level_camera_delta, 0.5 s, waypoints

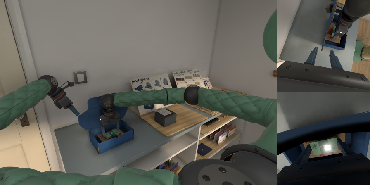R -178 550 795, 0 100 0, 81 0 58, 83. L -354 385 748, 40 87 31, 61 0 -79, 40. Base. Camera 604, 0 34 94, 100 1 0

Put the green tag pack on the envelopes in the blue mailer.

R500506500500500500514 L500499499500500500500
